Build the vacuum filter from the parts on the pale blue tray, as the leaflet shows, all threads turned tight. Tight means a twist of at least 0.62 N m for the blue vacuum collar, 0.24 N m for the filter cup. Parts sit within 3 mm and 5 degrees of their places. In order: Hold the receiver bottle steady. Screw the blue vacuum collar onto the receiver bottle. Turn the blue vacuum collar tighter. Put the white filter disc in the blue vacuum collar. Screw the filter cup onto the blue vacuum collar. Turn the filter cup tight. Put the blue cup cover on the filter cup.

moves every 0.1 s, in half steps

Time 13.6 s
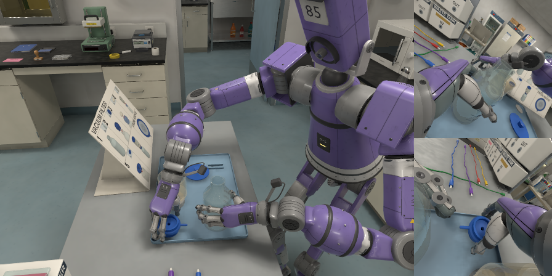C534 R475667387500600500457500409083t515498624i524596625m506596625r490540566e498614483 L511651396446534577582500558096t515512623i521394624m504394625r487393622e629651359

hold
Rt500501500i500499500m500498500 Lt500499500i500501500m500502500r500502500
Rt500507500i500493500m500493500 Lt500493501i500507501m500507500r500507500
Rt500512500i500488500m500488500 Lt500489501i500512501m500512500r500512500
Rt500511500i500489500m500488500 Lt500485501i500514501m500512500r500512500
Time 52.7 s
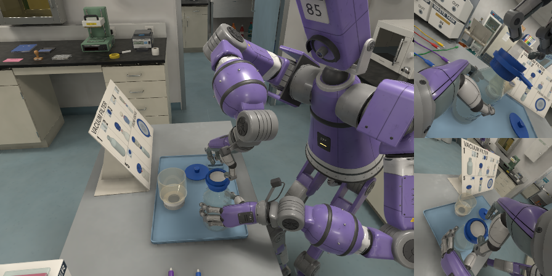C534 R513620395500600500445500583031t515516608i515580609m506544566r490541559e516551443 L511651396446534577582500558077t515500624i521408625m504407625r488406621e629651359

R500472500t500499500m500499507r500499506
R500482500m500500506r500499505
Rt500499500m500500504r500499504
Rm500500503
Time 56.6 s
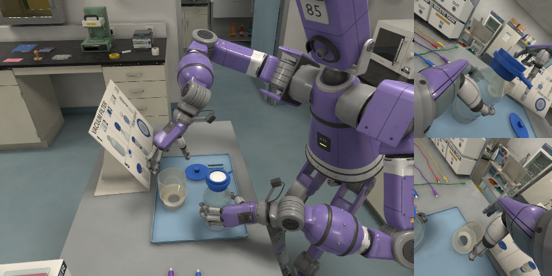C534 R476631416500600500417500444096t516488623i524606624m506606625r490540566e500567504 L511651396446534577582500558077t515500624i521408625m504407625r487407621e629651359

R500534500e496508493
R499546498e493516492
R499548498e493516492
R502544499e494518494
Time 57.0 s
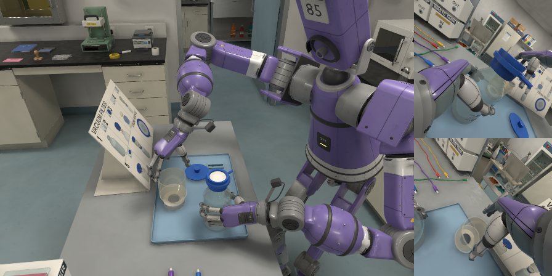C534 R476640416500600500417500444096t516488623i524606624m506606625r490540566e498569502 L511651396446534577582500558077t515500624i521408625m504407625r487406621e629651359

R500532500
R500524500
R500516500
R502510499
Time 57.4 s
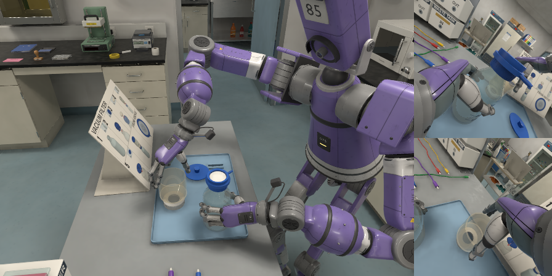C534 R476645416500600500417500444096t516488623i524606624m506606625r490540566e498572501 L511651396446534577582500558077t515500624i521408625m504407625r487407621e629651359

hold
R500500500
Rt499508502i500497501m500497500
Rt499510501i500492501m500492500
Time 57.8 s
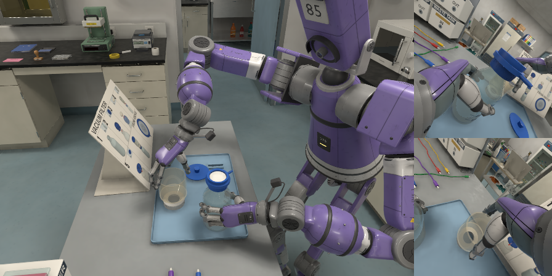C534 R476646416500600500417500444096t515491624i523604625m506605625r490540566e498572501 L511651396446534577582500558077t515500624i521408625m504407625r487407621e629651359

Ri500489501m500488500
Rt500505500i500495500m500490500
Rt500499500i500502500m500495500
Rt501513502i500496501r500500499
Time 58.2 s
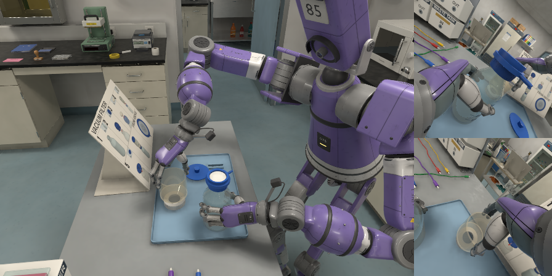C534 R476646416500600500417500444089t515494624i524599625m506597625r490540566e498572501 L511651396446534577582500558077t515500624i521408625m504407625r487407621e629651359

Rt501524502i500490502m500492500r500500497
Rt501532501i499485502m500488500
Rt500529500m500487500r500500497
Rr500500497
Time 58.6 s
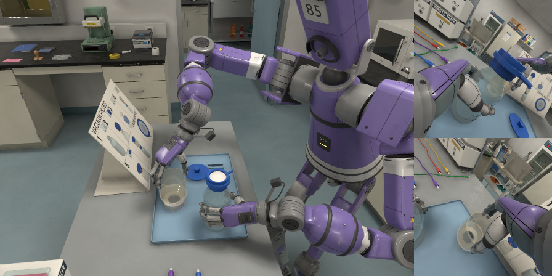C534 R476646416500600500417500444084t515498625i524598626m506597625r490540562e498572501 L511651396446534577582500558077t515500624i521408625m504407625r487407621e629651359

hold
Rm500486500r500500497
hold
R500496500t501527500r500501497
R500480500500498500500
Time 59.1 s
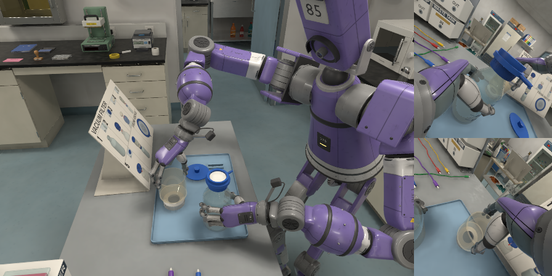C534 R476646416500600500417500444084t515499625i524598626m506598625r490540559e498572501 L511651396446534577582500558077t515500624i521408625m504407625r487407621e629651359

R500458500
R500434500500490500500r500501499
R502416499500480500500
R505396496500470500500e519460527
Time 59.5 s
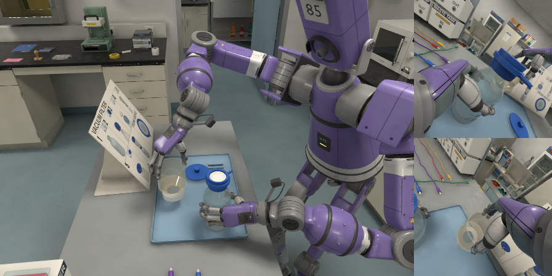C534 R476633416500600500422500438084t515499625i524598626m506598625r490542557e500568505 L511651396446534577582500558077t515500624i521408625m504407625r487407621e629651359

R510386493500460500500r500501499e521458525
R519380488500454500500
R527382485500450500500
R541390476500448500500e503484491
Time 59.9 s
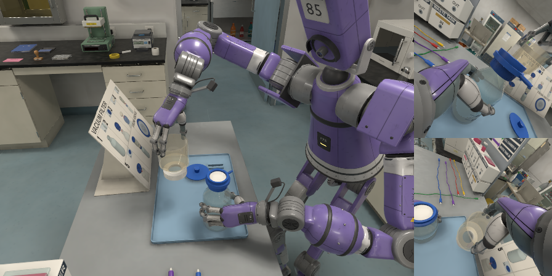C534 R480608413499600500446499416084t515499625i524598626m506598625r490543556e503560509 L511651396446534577582500558077t515500624i521408625m504407625r487406621e629651359

R554400466502448499500e496486476
R572420456502448499500e492488461
R584442448499450498500e489492453
R588470447499456498500
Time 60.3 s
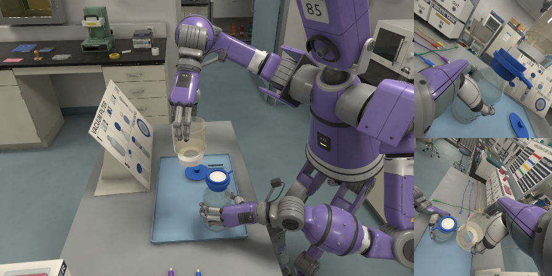C534 R494590405500600500481500402084t515499625i524598626m506598625r490543556e502558501 L511651396446534577582500558077t515500624i521408625m504407625r487406621e629651359

R585488450500464500500
R569506459500474500500
R553514468499482498500
R530520482499490498500
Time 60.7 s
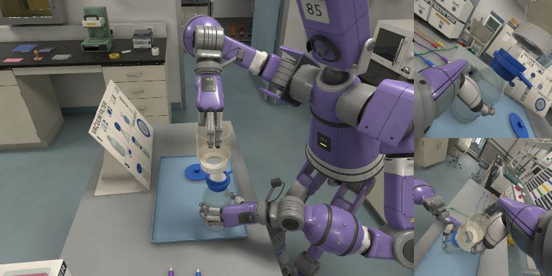C534 R509590396500600500502500400084t515499625i524598626m506597625r490543556e501557493 L511651396446534577582500558077t515500624i521408625m504407625r487407621e629651359

R516522491500494500500
R505520496
R502518499
R500510500
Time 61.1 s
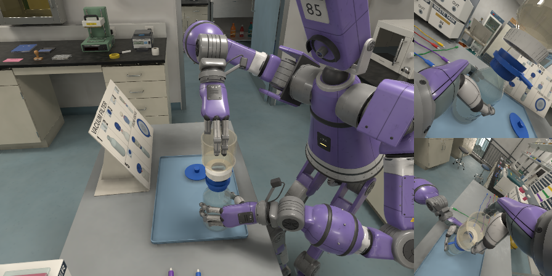C534 R512594395500600500505500400084t515499625i524598626m506597625r490543556e500558492 L511651396446534577582500558077t515500624i521408625m504407625r487407621e629651359

R500504500
hold
hold
hold
R501502502498500501500
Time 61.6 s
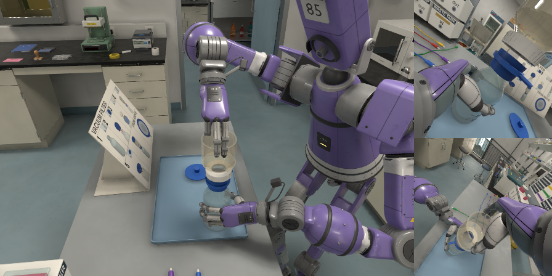C534 R512595395500600500505500400084t515499625i524598626m506597625r490543556e500558492 L511651396446534577582500558077t515500624i521408625m504407625r487407621e629651359

R499506504499500503500
R499510504
R501512502
R500512500e501498504
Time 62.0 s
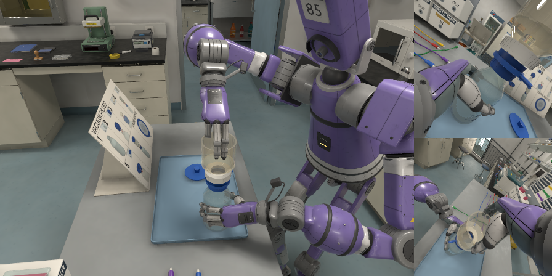C534 R511597395498600499505499400084t515499625i524598626m506597625r490543556e500559493 L511651396446534577582500558077t515500624i521408625m504407625r487407621e629651359

R500510500
R500510500
R500510500
R500500500
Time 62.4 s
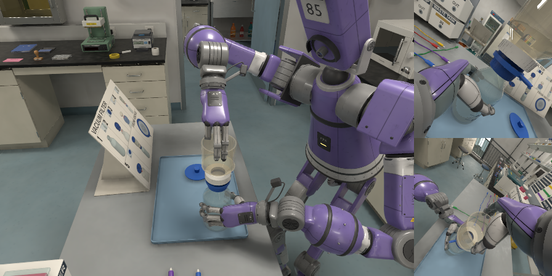C534 R512598395498600499504499400084t515498625i524598626m506597625r490543556e500559493 L511651396446534577582500558077t515500624i521408625m504407625r487406621e629651359

hold
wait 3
Rt500526500r500501500
R500500500500502500500
R500500500500520500500t500522501i499487502m501488500
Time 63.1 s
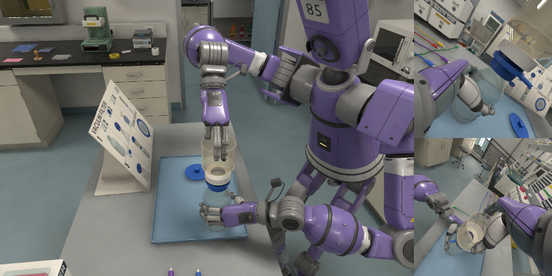C534 R511598395499600499504499400084t515498625i524598626m506597625r490543556e500559493 L511651396446534577582500558077t515500624i521408625m504407625r487406621e629651359

R500502500500542500500t500521501i499488501m501489500
R502502499500566500500t501519501i499489501m500490500
R502502499500588500500
R502502499500602500500t502519501i499490501m500491500e521450449
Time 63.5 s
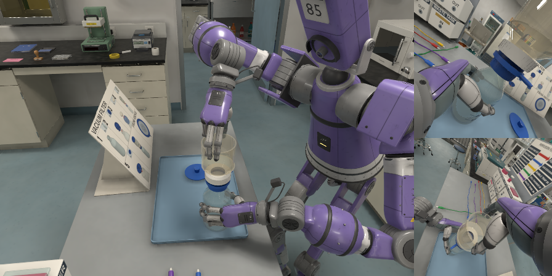C534 R512598395499600500460499408084t514498624i524597625m507598625r490544556e503552491 L511651396446534577582500557077t515500624i521408625m504407625r487406621e629651359

R502502499500610500500t502517501i499491501e518460425
R501502497500614500500t502516501e519468403
R501502496500612500500t502515501m500492500
R503502497502614499500t502514501i498492501 Li498518500r501505500
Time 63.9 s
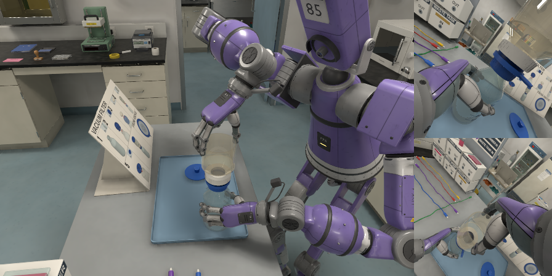C534 R512599395499600500410499456085t514498624i524597625m507597625r490544556e507544474 L511651396446534577582500557077t515500624i521408625m504407625r487407621e629651359

R503502497502614499500i498493501m500494500e549468396
R501502497502616499500t502513501i499494501
R501502497502616499500t502512501e545492410
R499502498502614499500t502511501i499494501m500495500
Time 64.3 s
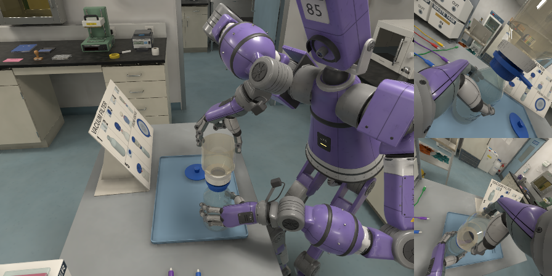C534 R512599395500600501411500546085t514497624i524598625m507598625r490544556e517540454 L511651396446534577582500557077t515500624i520408625m504407625r488407621e629651359

R501500496502612499500t502510501
R499502498499614498500i499495501e531512440
R499502498499614498500t501509501e542496449
R499502498500614500500e544494454
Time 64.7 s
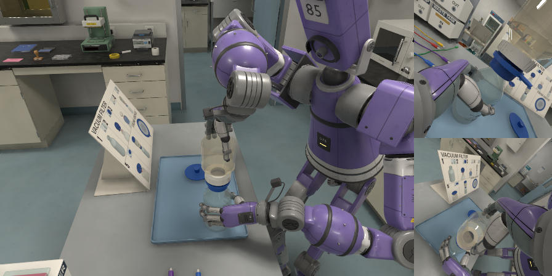C534 R512599395502600501474500597085t515497624i524598625m506598625r490544556e524541442 L511651396446534577582500557077t515500624i520408625m504407625r488407621e629651359

R497502499500612500500t501508501m500496500e532502462
R497500499498614501500e512508479
R497500499497612499500m500496501e473520509
R498502501499610498500e438530541
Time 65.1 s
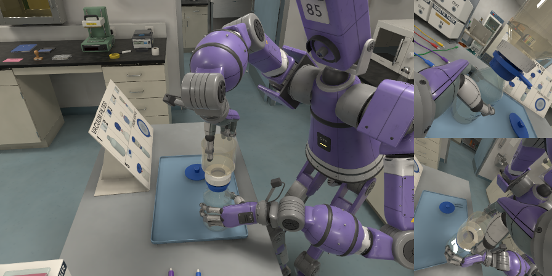C534 R512599394501600499554500584086t515497624i524598625m506598625r490544556e526543438 L511651396446534577582500557077t515500624i520408625m504407625r488407621e629651359

R497502503499610498500m500495501e423528569
R497502503497598499500t501509501e430520577
R499502503497578499500i499494501m500494500e445516572
R500500500497546499500t501510501
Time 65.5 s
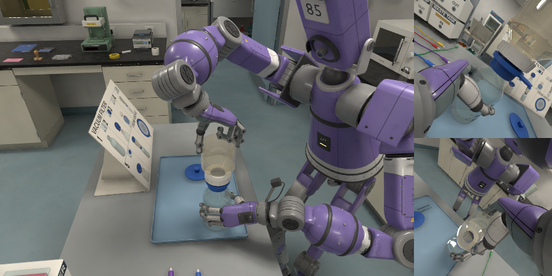C534 R511599395501600499596499530086t515497624i524598625m506598625r490544556e512548451 L511651396446534577582500557077t515500624i520408625m504407625r488406621e629651359

R500500500498518501500
hold
R498500501500500500500
hold
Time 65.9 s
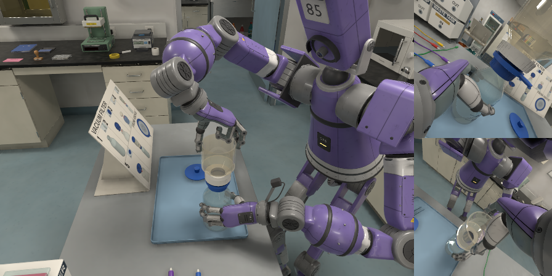C534 R511599395501600499598499522085t515497624i523598625m506598625r490544556e511548454 L511651396446534577582500557077t515500624i520408625m504407625r488406621e629651359

Rt500508501m500495500
R500502500t500507501i499495501m500496500
Rt500503500i500498500m500499500
Rt500499500i500501500m500501500
Rt500499500i500501500m500501500
Rt500498500i500502500m500502500
Rt500498500i500502500m500502500
Rt500494500i500504500m500505500r500499501
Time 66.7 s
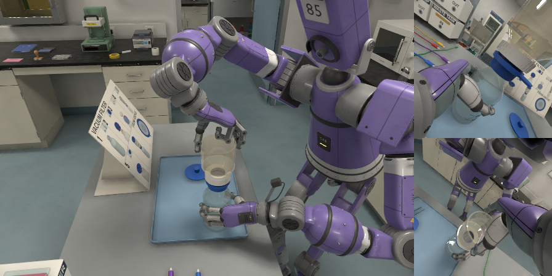C534 R511599395501600498598499522090t515495624i524601625m506600625r490544556e511548454 L511651396446534577582500557077t515500624i520408625m504407625r488407621e629651359

Rt500493499i500505499m500506500r500498504
Ri500502500r500497507
Ri500501500m500502500r500498507
R499500498r500499505
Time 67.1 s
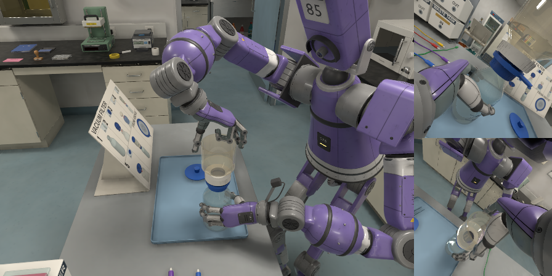C534 R511599395501600498598499522096t515489623i524605625m506606625r490541561e511548454 L511651396446534577582500558077t515500624i520408625m504407625r488407621e629651359

Rr500500503 Lt500467498i500518500r500506501
Rr500500502
hold
hold
Lr501505500
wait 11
Ri500501499
hold
hold
hold
hold
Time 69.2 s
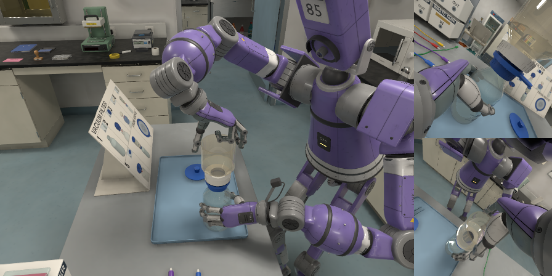C534 R511599395501600498598499522096t515488623i524605625m506606625r490540566e511548454 L511651396446534577582500558077t515500624i521408625m504407625r488407622e629651359

Ri500503499
hold
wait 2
Ri500499500
Ri500498501
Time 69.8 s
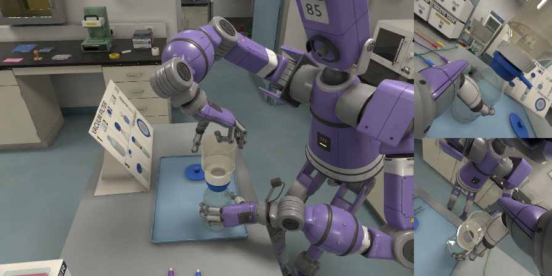C534 R511599395501600498598499522096t515488623i524606624m506606625r490540566e511548454 L511651396446534577582500558077t515500624i521408625m504407625r488406622e629651359

hold
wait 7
Ri500499500
hold
hold
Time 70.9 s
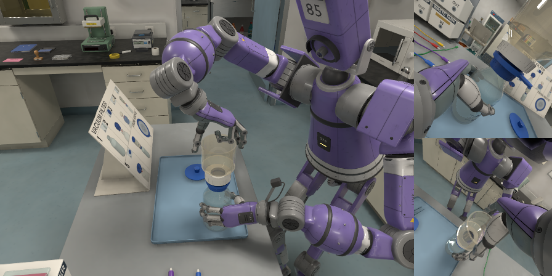C534 R511599395501600498598499522096t515488623i524605624m506606625r490540566e511548454 L511651396446534577582500558077t515500624i521408625m504407625r488406622e629651359

hold
R500500500500496500500i500501500
R503500501501472502500e496518482
R504500501503444501500
R502500499503428501500
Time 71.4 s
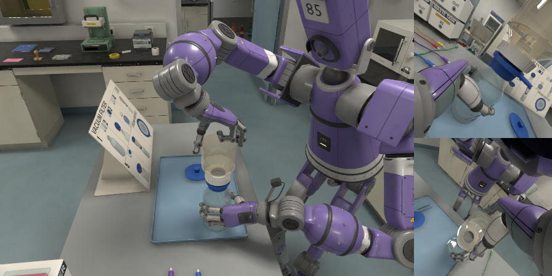C534 R511599395501600499591500541096t515488623i524606624m506606625r490540566e511551450 L511651396446534577582500558077t515500624i521408625m504407625r488407622e629651359

R503502497501420502500e551478442 Lt501466498i500518500r499505500
R502500499501418502500e578446443
R500496500501406502500e583444452
R500498500500392500500
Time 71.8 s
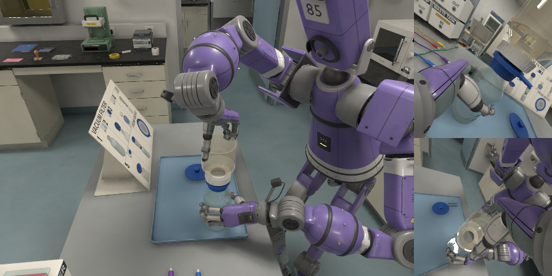C534 R512599395500600499558500581096t515488623i524606624m506606625r490540566e524544439 L511651396446534577582500558077t515500624i521408625m504407625r487406621e629651359

R501502502500380500500e509482508
R498500501501378502500e484488530
R497498499499378503500
R501498497499380503500
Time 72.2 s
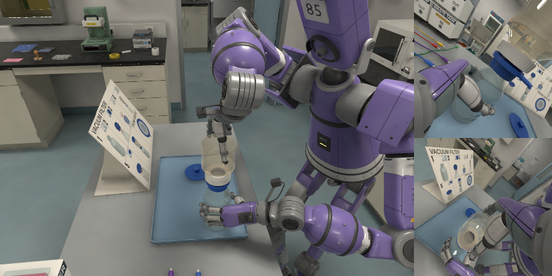C534 R511599395500600500465500593096t515488623i524606624m506606625r490540566e524539443 L511651396446534577582500558077t515500624i521408625m504407625r487407621e629651359

R502500499500382500500
R501498502500382500500
R500500500500380500500e454502584
R500500500500382500500
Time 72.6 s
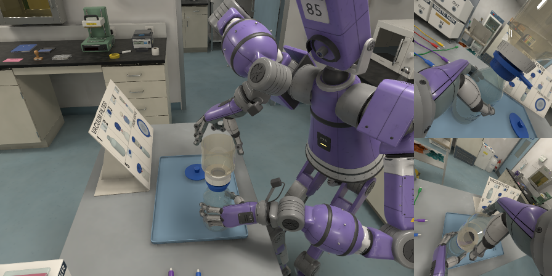C534 R511599395500600500405500532096t515488623i524606624m506606625r490540566e518536458 L511651396446534577582500558077t515500624i521408625m504407625r487406621e629651359

R500500500500382500500e435542599
R500500500500380500500
R498502501499382498500
R499500503499382498500
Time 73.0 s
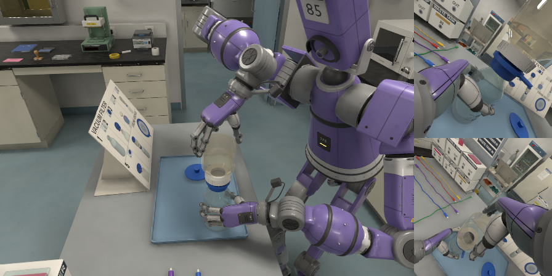C534 R512599395500600500415500447096t515488623i524606624m506606625r490540566e506546479 L511651396446534577582500558077t515500624i521408625m504407625r487407621e629651359

R499500503497398499500e470558577
R498500501497416499500t500507502i500498501m500498500
R499500498499450498500t500510501i500493501m500492500
R497502499i500489501m500489500
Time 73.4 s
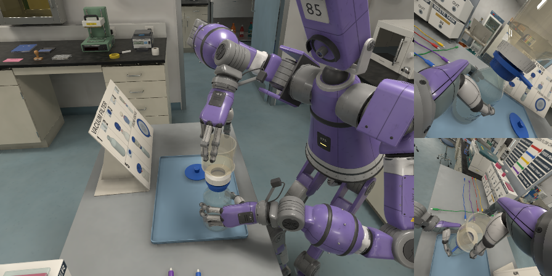C534 R512599395499600500460499409095t515493624i524602625m506604625r490540566e501556490 L511651396446534577582500558077t515500624i521408625m504407625r487407621e629651359

Rt500501500i500498500m500495500 Lr501506501
Rt500501501i500503499
R500500500500500500500t500514502i500502500m500497500r500500499
Rt501524502i500493502m500491500r500500497 Lr501505500
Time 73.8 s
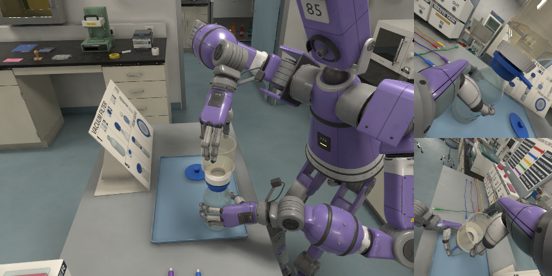C534 R511599395500600500461500408090t515495624i524602625m506598625r490540566e501556490 L511651396446534577582500558077t515500624i521408625m504407625r487407622e629651359

Rt501532500i499487503m500486500
R500500500500504500500t501528500m500485500r500500497
R500502500500528500500t500526500m500484500r500500497
R500502500500558500500m500485500e516464470
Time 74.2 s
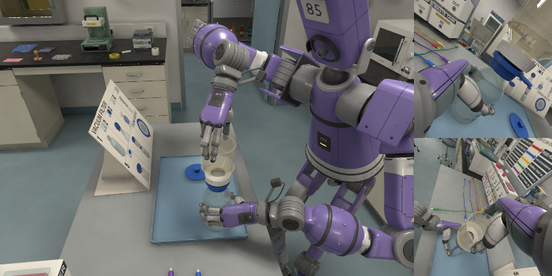C534 R511599395500600499454499411085t515499625i524600626m506598625r490540562e501555490 L511651396446534577582500557077t515500624i521408625m504407625r488407621e629650359

R501502497502590499500t501525500r500500497
R499502498502610499500r500501497
R499502498500620500500i499490502e542442401
R500502500502622499500t502525500m500486499r500501498
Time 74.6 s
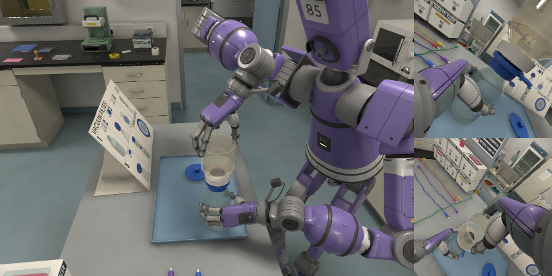C534 R511599395500600499411500455085t514498625i524600626m506597625r490541559e508544475 L511651396446534577582500557077t516500624i521408625m504407625r488406621e629651359

R500502500502622499500
R500502500502620499500t502524501m500487500r500501498e544486400
R500502500502624499500
R500502500501624497500t502523501i499492502r500501499
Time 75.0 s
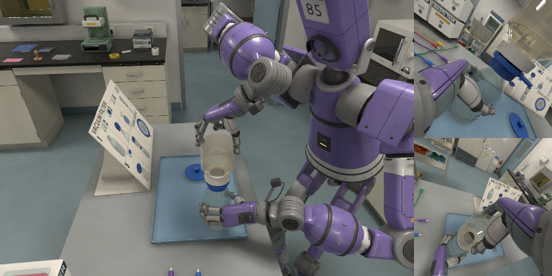C534 R511599395499600499414500551085t514498625i524600626m506598625r490542556e517540454 L511651396446534577582500557077t516500624i521408625m504407625r488406621e629650359

R500502500501620497500e527518433
R500502500501620497500i499491502e536506442
R502504499499620498500t502524500i499488502e539498452
R502502499499622498500t502525500m500485499e533500460
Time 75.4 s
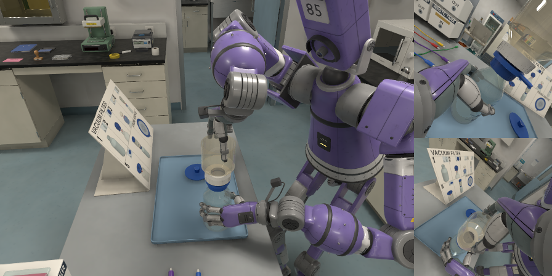C534 R512599395500600500485500599085t515499625i523600626m506598625r490543556e524542441 L511651396446534577582500557077t515500624i521408625m504407625r488406621e629651359

R499502498497620499500e514508477
R497502499497620499500t502524500i499491502m500486500e482520502
R497502499498620501500t501522501i500493502m501487500e444534535
R498502501498618501500t500521501m501488500e420540566
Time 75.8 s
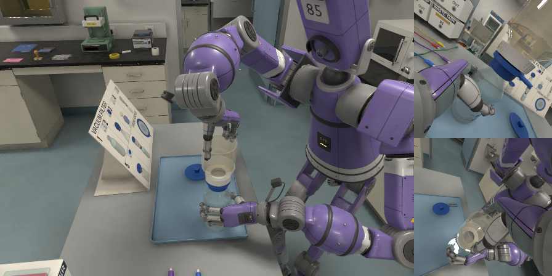C534 R512599395499600500567500574085t516499625i523600626m506598625r490543556e521546441 L511651396446534577582500557077t515500624i521408625m504407625r488406621e629651359

R498502501497604499500t500519501e428532576
R498502501497584499500t500520501i499491502m500488500
R500500500498548501500t501523500i499490502m500487500
R502500499498520501500
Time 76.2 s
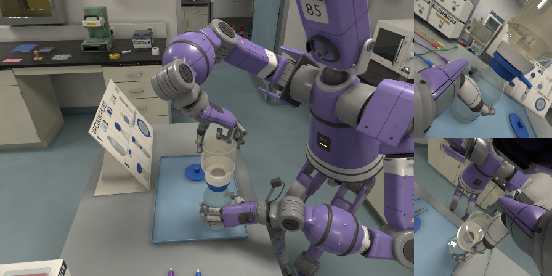C534 R511599395501600501597499526086t515498625i524600626m506598625r490543556e511549453 L511651396446534577582500557077t515500624i521408625m504407625r488406621e629651359

hold
Rt501522501i499492502
Rt501517501i499494501m500490500
Rt500506501i500497501m500496500
Rt500499500i500499500m500501500
Ri500501500
